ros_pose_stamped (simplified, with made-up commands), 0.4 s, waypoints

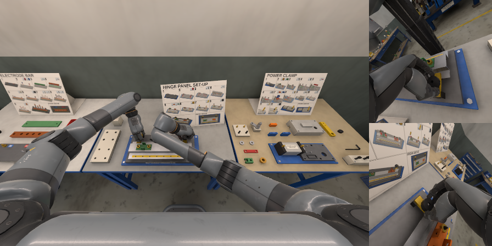R 515 -4 82, 0 0 -100, 25 -97 0, 30, tips 12 22 123, 26 72 125, 6 67 124, -14 42 57. L 518 274 82, 0 -1 -100, 89 46 -1, 32, tips 19 -19 124, 26 -70 126, 6 -65 124, -14 -43 56. Base. Head 0 52. Camera 125 0 716, 61 0 -79, 0 -100 0
right_pose: {position: {x: 0.5152, y: -0.0040, z: 0.0817}, orientation: {x: 0.992, y: 0.128, z: -0.002, w: 0.002}}
right_gripper: {position: 0.0304}
right_thumb: {thumb_x: 0.0122, thumb_y: 0.0222, thumb_z: 0.1234}
right_index: {index_x: 0.0258, index_y: 0.0715, index_z: 0.1249}
right_middle: {middle_x: 0.0056, middle_y: 0.0668, middle_z: 0.1240}
right_ring: {ring_x: -0.0135, ring_y: 0.0424, ring_z: 0.0567}
left_pose: {position: {x: 0.5179, y: 0.2738, z: 0.0819}, orientation: {x: 0.521, y: 0.853, z: -0.005, w: 0.000}}
left_gripper: {position: 0.0318}
left_thumb: {thumb_x: 0.0195, thumb_y: -0.0195, thumb_z: 0.1236}
left_index: {index_x: 0.0256, index_y: -0.0703, index_z: 0.1258}
left_middle: {middle_x: 0.0056, middle_y: -0.0653, middle_z: 0.1244}
left_ring: {ring_x: -0.0136, ring_y: -0.0429, ring_z: 0.0564}
base: {forward: 0.0000, left: 0.0000, turn_left: 0.000}
head: {pan: 0.000, tilt: 0.909}

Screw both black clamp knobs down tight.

right_pose: {position: {x: 0.5143, y: -0.0197, z: 0.1095}, orientation: {x: 0.985, y: 0.174, z: 0.001, w: 0.002}}
right_gripper: {position: 0.0487}
right_thumb: {thumb_x: 0.0166, thumb_y: 0.0149, thumb_z: 0.1234}
right_index: {index_x: 0.0262, index_y: 0.0783, index_z: 0.1249}
right_middle: {middle_x: 0.0056, middle_y: 0.0789, middle_z: 0.1250}
right_ring: {ring_x: -0.0134, ring_y: 0.0405, ring_z: 0.0646}
left_pose: {position: {x: 0.5227, y: 0.2807, z: 0.1188}, orientation: {x: 0.499, y: 0.867, z: -0.004, w: 0.000}}
left_gripper: {position: 0.0486}
left_thumb: {thumb_x: 0.0172, thumb_y: -0.0154, thumb_z: 0.1241}
left_index: {index_x: 0.0266, index_y: -0.0793, index_z: 0.1248}
left_middle: {middle_x: 0.0056, middle_y: -0.0789, middle_z: 0.1249}
left_ring: {ring_x: -0.0134, ring_y: -0.0400, ring_z: 0.0644}
